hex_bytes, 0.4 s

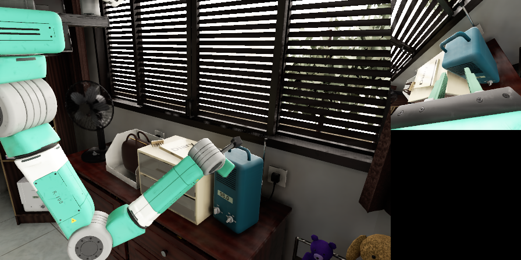R 92 387 811, 29 47 84, 72 47 -51, 42. Camera 699, 0 32 95, 100 0 0

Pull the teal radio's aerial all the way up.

BAF8198185396F45FF9F4
